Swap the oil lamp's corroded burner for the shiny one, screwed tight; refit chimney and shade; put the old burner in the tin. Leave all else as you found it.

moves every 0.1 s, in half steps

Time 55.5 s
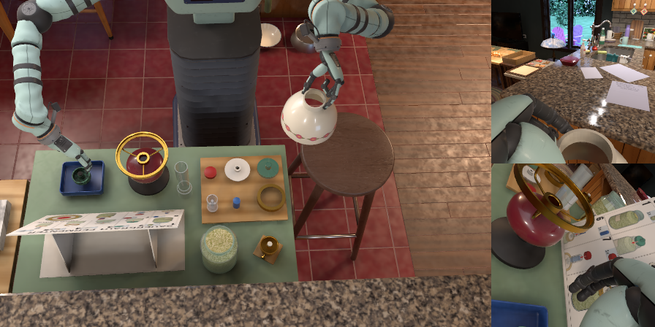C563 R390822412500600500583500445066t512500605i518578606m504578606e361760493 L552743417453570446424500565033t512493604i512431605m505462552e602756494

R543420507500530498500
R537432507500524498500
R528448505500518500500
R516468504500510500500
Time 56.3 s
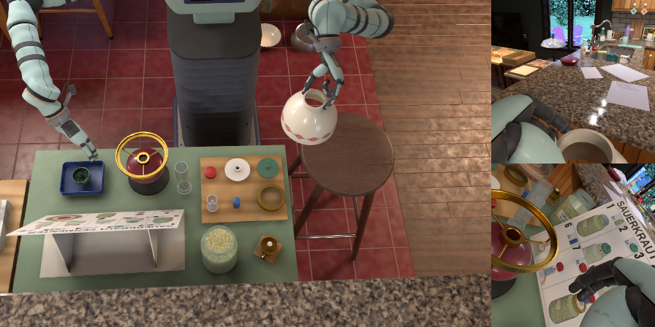C563 R398807413500600500570500429066t512500605i518578606m504578606e359749496 L552743417453570446424500565033t512493604i512431605m505462552e602756494

B501500507
B503499518
B505499531
B507499544
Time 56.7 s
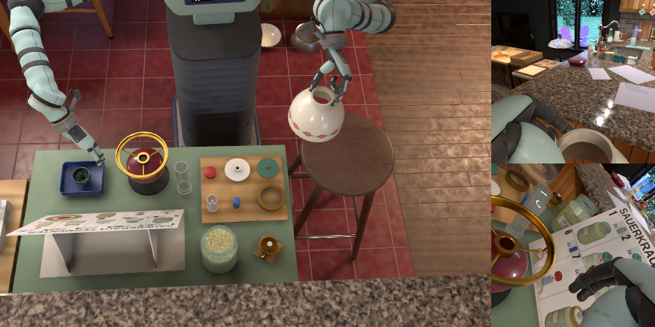C563 R405807407501600500574500433066t512500605i518578606m504578606e362749488 L558743420456570443421500561033t512493604i512431605m505462552e605756499

B509499554
B511499562
B512499568
B512499572
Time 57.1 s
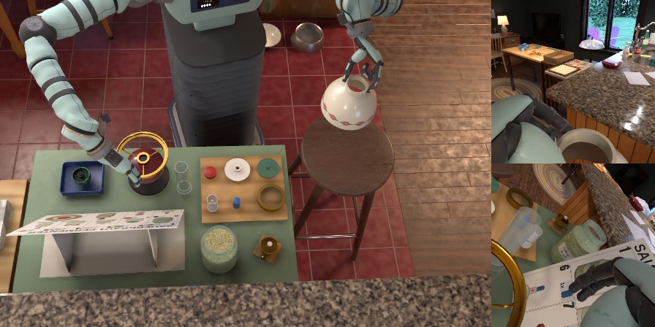C563 R434807390500600500585500448066t512500605i518578606m504578606e376749462 L582743431468570436411500546033t512492604i512431605m505462552e613756518

B512498574
B512498573
B511499569
B510499563
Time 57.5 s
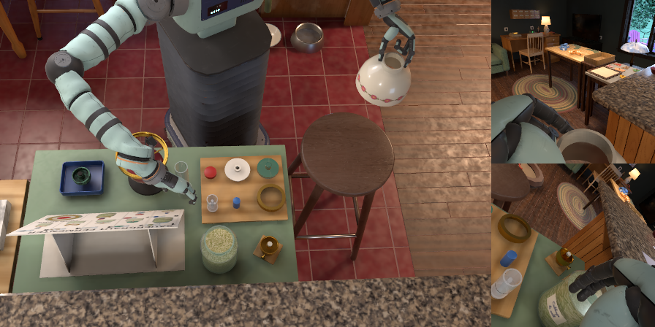C563 R471807378500600500595500468066t512500605i518578606m504578606e398749435 L606743451482570431403500525033t512492604i512431605m505462552e617756542

B509499555
B508499545
B506499533
B503499520
